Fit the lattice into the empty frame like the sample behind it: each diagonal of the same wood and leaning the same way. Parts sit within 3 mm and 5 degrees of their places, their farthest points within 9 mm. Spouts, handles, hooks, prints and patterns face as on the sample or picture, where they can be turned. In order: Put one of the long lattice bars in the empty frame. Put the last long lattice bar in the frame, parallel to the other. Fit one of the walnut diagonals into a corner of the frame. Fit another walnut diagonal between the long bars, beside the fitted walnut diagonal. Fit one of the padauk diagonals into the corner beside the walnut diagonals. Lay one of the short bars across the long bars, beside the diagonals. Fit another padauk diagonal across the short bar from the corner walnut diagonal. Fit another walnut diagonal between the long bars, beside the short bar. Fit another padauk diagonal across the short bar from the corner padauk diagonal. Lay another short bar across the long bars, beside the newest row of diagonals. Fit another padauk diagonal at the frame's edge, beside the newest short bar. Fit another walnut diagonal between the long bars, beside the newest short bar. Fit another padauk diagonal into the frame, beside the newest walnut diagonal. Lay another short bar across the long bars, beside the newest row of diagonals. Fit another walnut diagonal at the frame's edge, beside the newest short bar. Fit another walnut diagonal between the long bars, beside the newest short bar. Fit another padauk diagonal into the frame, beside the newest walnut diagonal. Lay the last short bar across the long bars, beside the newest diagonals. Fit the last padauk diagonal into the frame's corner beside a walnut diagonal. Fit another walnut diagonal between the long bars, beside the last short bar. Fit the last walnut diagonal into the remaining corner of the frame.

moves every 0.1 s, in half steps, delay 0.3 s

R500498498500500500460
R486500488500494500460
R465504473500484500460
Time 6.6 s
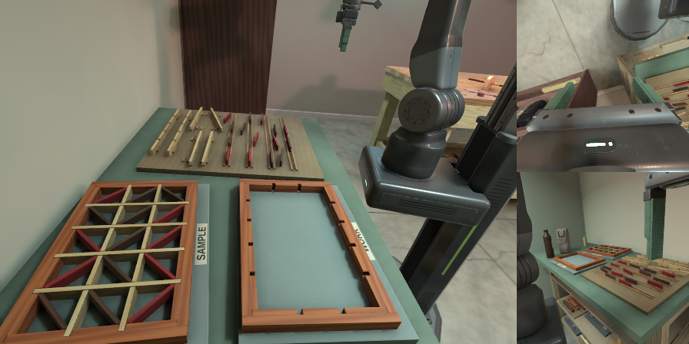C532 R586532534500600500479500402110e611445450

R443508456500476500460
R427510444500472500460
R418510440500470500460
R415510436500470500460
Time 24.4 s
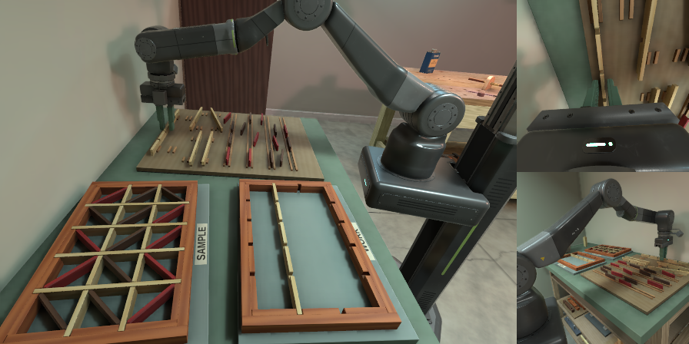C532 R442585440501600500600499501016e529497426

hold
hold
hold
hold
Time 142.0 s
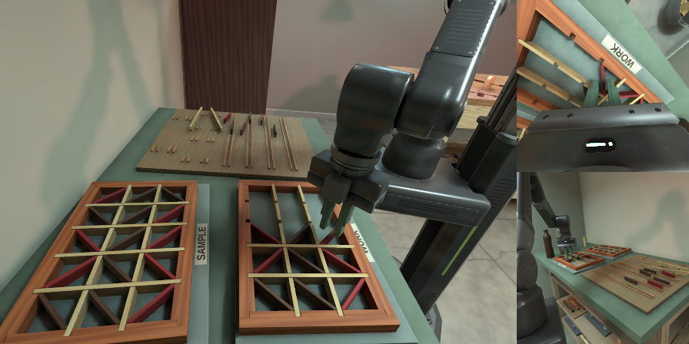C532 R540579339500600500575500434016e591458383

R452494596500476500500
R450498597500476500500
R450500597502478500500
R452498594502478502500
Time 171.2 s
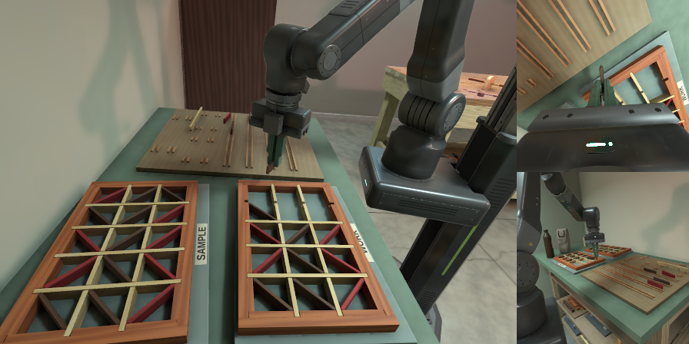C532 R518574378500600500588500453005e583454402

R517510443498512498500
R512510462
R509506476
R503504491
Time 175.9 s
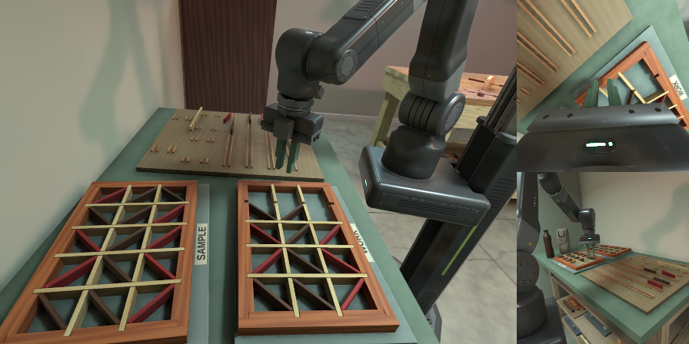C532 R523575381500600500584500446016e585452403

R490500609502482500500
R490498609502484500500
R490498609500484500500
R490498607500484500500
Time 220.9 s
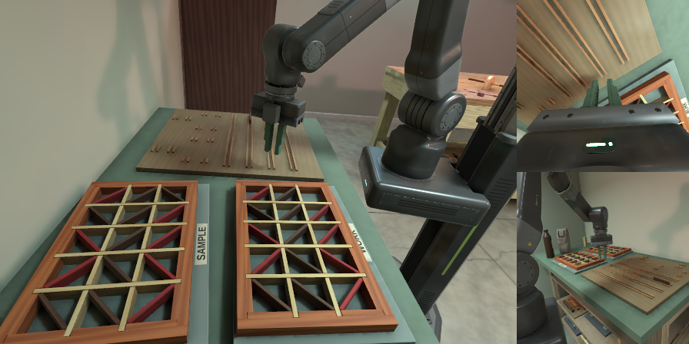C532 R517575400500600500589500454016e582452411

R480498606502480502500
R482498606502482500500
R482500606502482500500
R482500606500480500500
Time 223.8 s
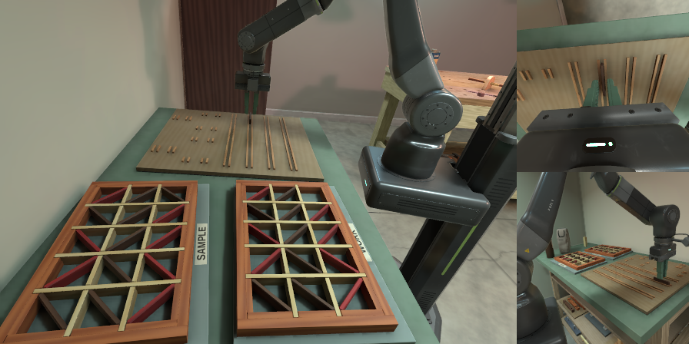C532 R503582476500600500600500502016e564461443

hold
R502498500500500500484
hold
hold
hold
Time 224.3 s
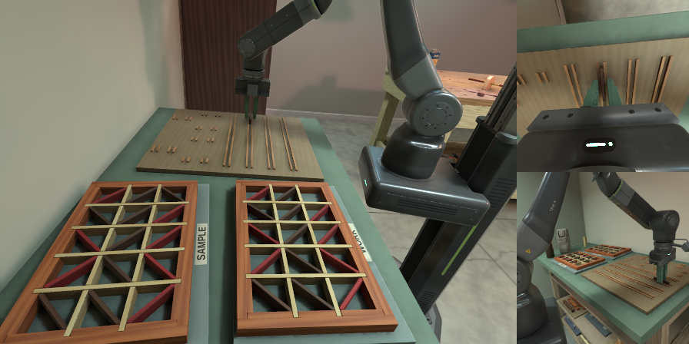C532 R503585476500600500600500502016e562462444

R502496498
R502476498
R503458495
R509454476500494502500
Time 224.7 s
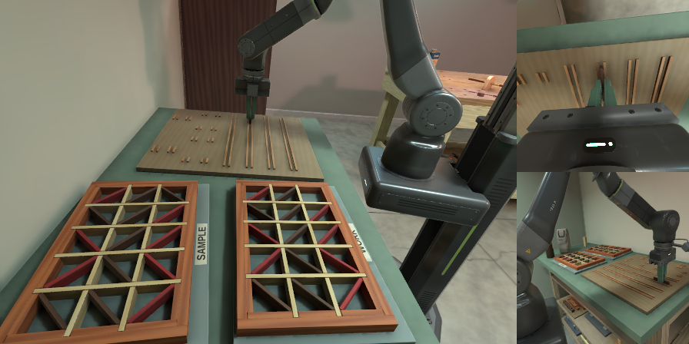C532 R503585476500600500600500502005e562462444

R517462451500486502500
R525474425502482500500
R529484411502480500500
R532492406502480502500
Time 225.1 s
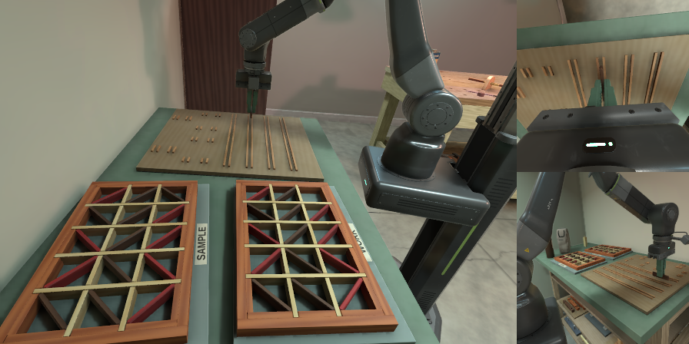C532 R504578474500600500600500503005e567459442

R532496406500480502500
R532498406500480500500
R532498406500480500500
R532498406500480500500
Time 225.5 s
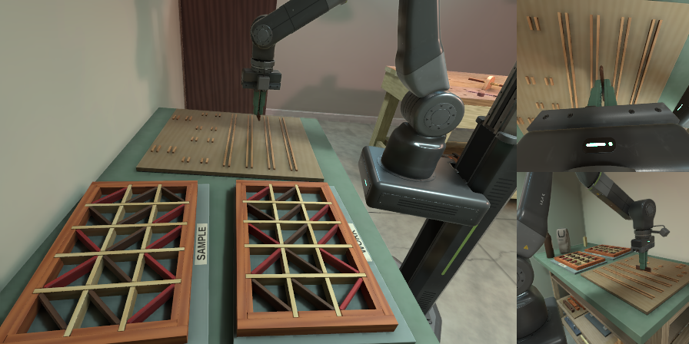C532 R509574455499600502598501518005e575453432

R532500406500480500500
R532500406500480502500
R532498408500480502500
R532498408502480500500
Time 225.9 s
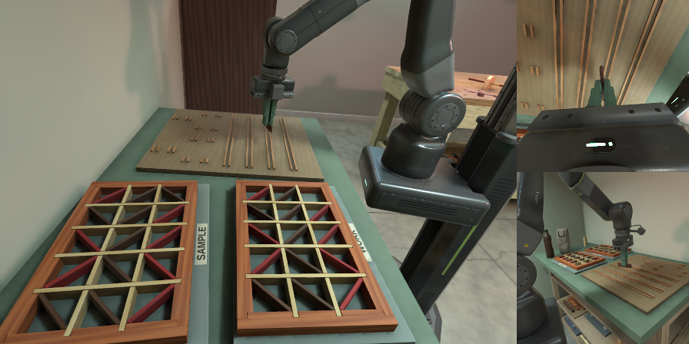C532 R516574434498600503594501533005e582450424

R532500406502480500500
R530500406500480500500
R530498406500480500500
R532498408500480500500
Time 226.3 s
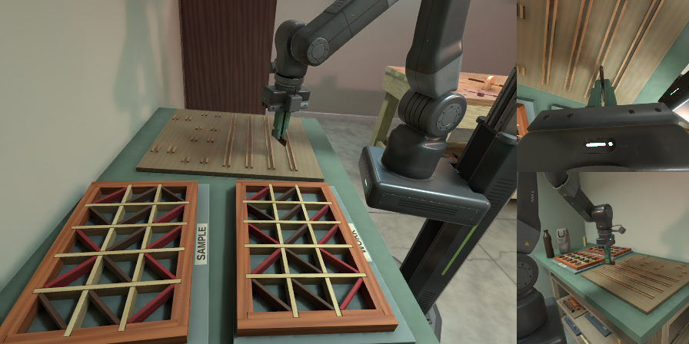C532 R523574414497600504588501547005e589449416

R532500408500480502500
R530502406500480502500
R528504409500480500500
R525508423500482500500
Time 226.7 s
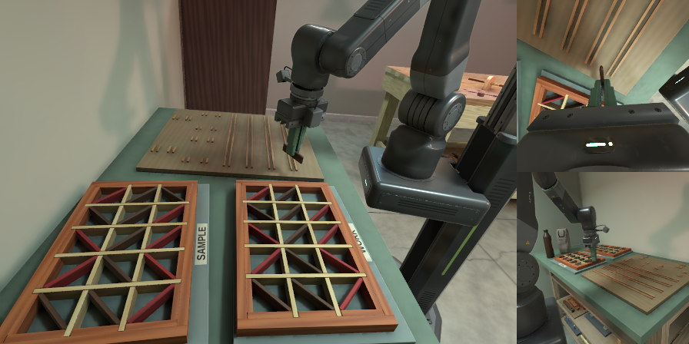C532 R530574393496600505580500560005e593448409

R519508440500484500500
R514508461500490500500
R509506478498494500500
R503502491498498500500
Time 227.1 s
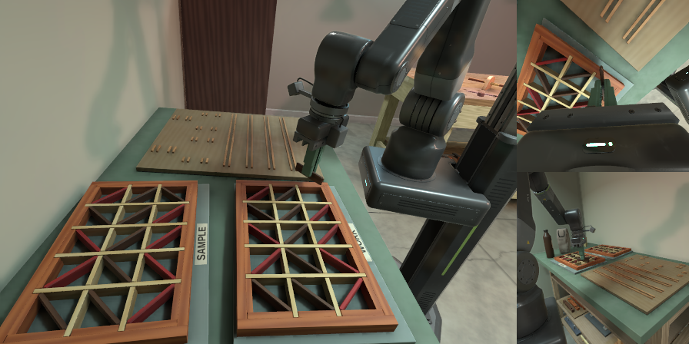C532 R536575373494600506570500572005e595450401

hold
hold
R500500502
hold
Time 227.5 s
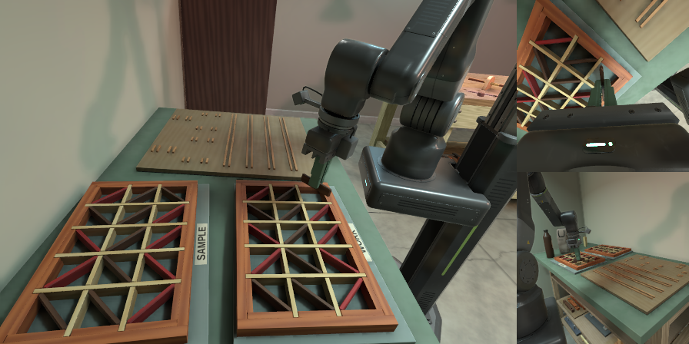C532 R538577367494600505566500575005e595451398

hold
R501500504
hold
hold
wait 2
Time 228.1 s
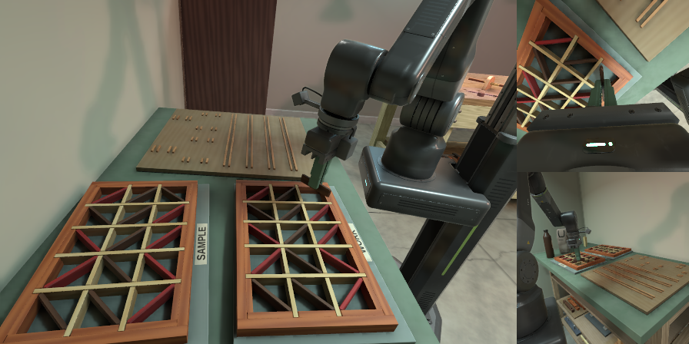C532 R538577367494600505566500575005e595451398

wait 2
R498512502
R496524503
R500520502
R504510499
R504506499
R502508502498500498500
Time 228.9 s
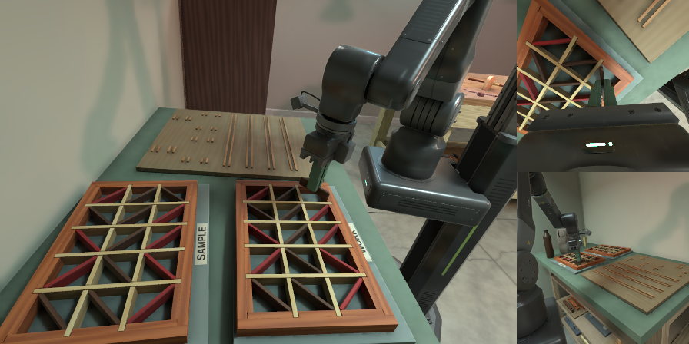C532 R537580367494600505566500575005e593452396

R500516502493500493500
R500520502490500489500
R500518502493500491500
R500512502
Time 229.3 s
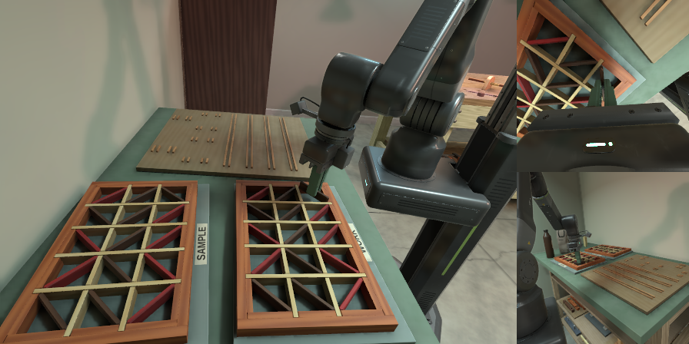C532 R538582367494600505566500575005e592452395

R502510502500500500500
R502512502
hold
hold
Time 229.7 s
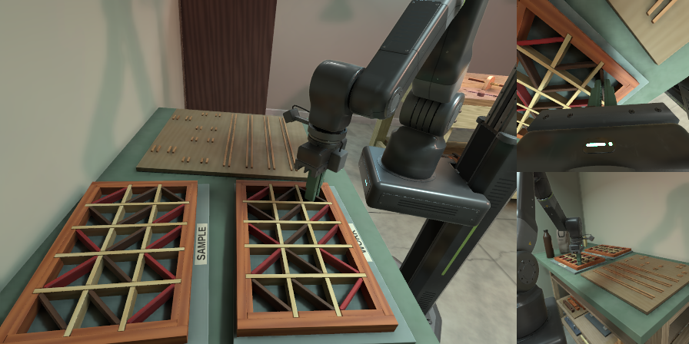C532 R538585367500600500566500575005e588454394

R500508502
R500502502500500500511
hold
hold
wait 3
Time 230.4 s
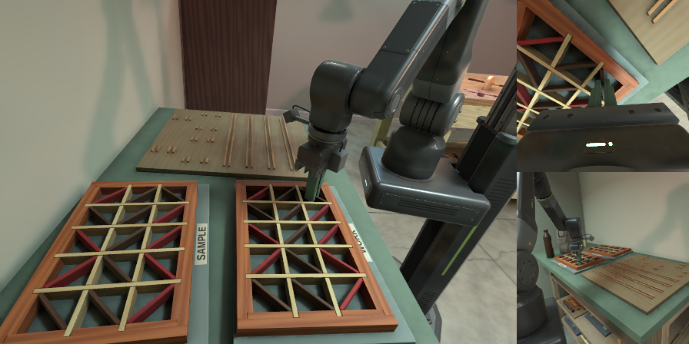C532 R538585367500600500566500575009e588454394

R502494502
R502476502
R503458504500500500540
R515448508500500500540
R532448513500500500540
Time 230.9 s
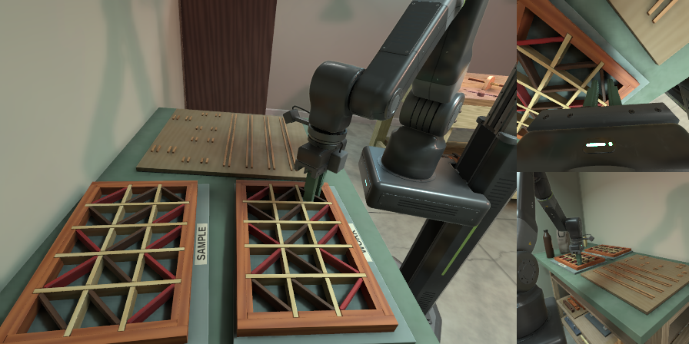C532 R538585367500600500566500575016e588454394

R550448521500500500540
R558448523500500500540
R562442525500500500532
R561440525
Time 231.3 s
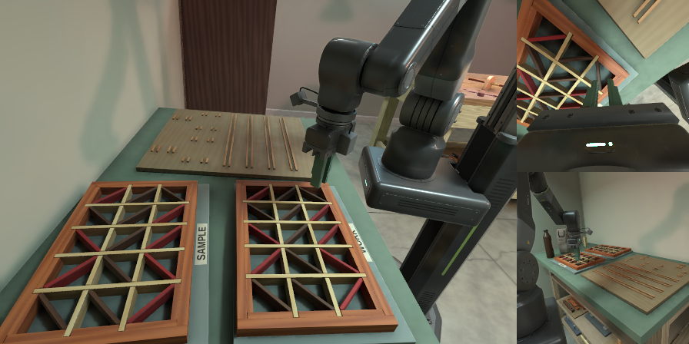C532 R541575368500600500566500575027e596449401

R548450521
R533466515
R517482507
hold
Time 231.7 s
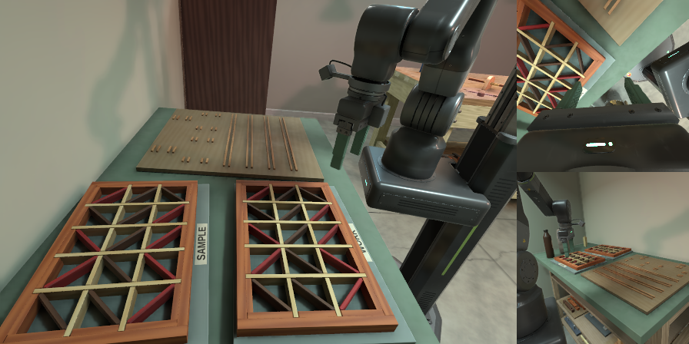C532 R554562373499600500566501575080e612444415

hold
hold
R500500502
hold
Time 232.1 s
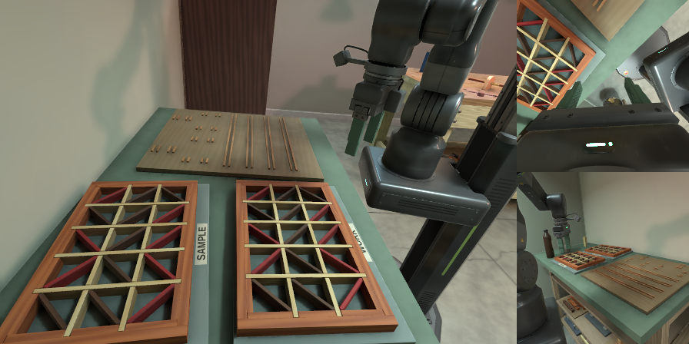C532 R559558375499600500566500575080e617443421

hold
hold
hold
hold
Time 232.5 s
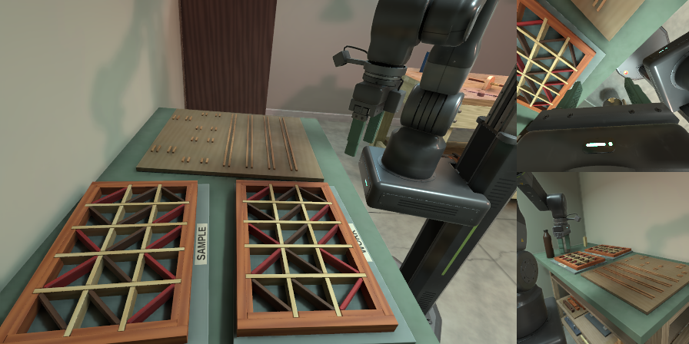C532 R559558375500600500566500575080e617443421

hold
hold
hold
hold
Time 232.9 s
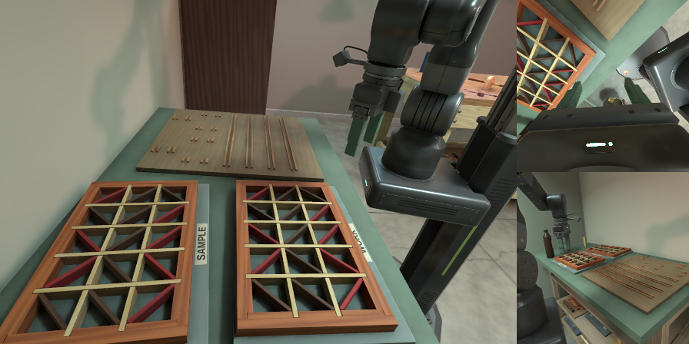C532 R559558375500600500566500575080e617443421

done
